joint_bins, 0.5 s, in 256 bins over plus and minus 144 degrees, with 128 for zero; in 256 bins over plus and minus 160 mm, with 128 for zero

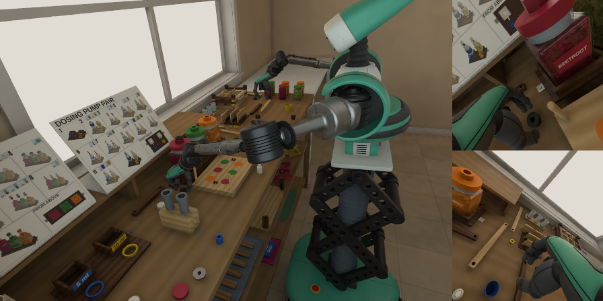R joints 37 77 -23 124 59 -81 49, 461 -326 208, 0 -1 -100, 98 -18 0, 32, tips 16 23 125, 23 70 126, 6 70 126, -10 40 66, -22 39 60. L joints 94 54 -113 83 67 -37 44, 606 311 38, -1 -1 -100, -100 0 1, 40, tips 15 -19 125, 24 -74 126, 6 -74 125, -10 -40 66, -21 -39 60. Torso joints 307. Base. Camera 36 1008 670, 40 -78 -48, -91 -40 -10

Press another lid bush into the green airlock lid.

128 128 128 128 128 128 128 84 128 128 128 128 128 128 128 128 128 128 128 128 128 128 128 127 128 128 127 127 129 128 58 128 123 128 128 136 128 128 135 128 128 128 128 128 128 128 128 128 128 128
